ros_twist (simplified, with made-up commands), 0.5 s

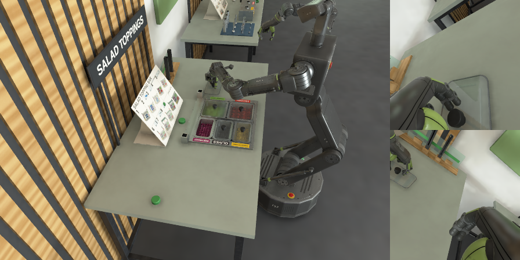R 368 -335 1102, 1 1 -100, 99 15 1, 46, tips 15 16 124, 23 77 126, 6 77 125, -10 40 66, -21 39 60. L 604 -15 870, 0 1 -100, -69 73 0, 44, tips 15 -17 124, 24 -77 126, 6 -77 125, -10 -40 66, -22 -39 60. Base. Camera -99 1500 2019, 37 -63 -68, -89 -46 -5

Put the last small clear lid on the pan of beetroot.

right_twist: {linear: {x: 0.000, y: 0.000, z: 0.000}, angular: {x: 0.00, y: 0.00, z: 0.00}}
right_gripper: {position: 0.046}
right_thumb: {thumb_x: 0.000, thumb_y: 0.000, thumb_z: 0.000}
right_index: {index_x: 0.000, index_y: 0.000, index_z: 0.000}
right_middle: {middle_x: 0.000, middle_y: 0.000, middle_z: 0.000}
right_ring: {ring_x: 0.000, ring_y: 0.000, ring_z: 0.000}
right_little: {little_x: 0.000, little_y: 0.000, little_z: 0.000}
left_twist: {linear: {x: 0.000, y: 0.000, z: 0.000}, angular: {x: 0.00, y: 0.00, z: 0.00}}
left_gripper: {position: 0.026}
left_thumb: {thumb_x: 0.000, thumb_y: -0.010, thumb_z: 0.000}
left_index: {index_x: 0.000, index_y: 0.019, index_z: 0.000}
left_middle: {middle_x: 0.000, middle_y: 0.016, middle_z: 0.000}
left_ring: {ring_x: 0.000, ring_y: 0.000, ring_z: 0.000}
left_little: {little_x: 0.000, little_y: 0.000, little_z: 0.000}
cmd_vel: {linear: {x: 0.000, y: 0.000}, angular: {z: 0.000}}
